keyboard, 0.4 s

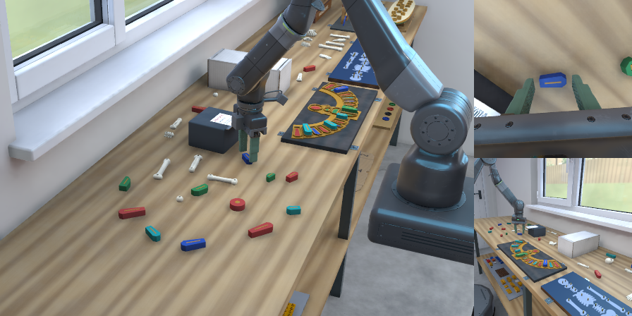R 57 805 1563, 0 100 0, 41 0 -91, 54. Base. Camera 833, 2 47 88, 100 -3 0

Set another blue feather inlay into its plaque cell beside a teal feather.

> f8
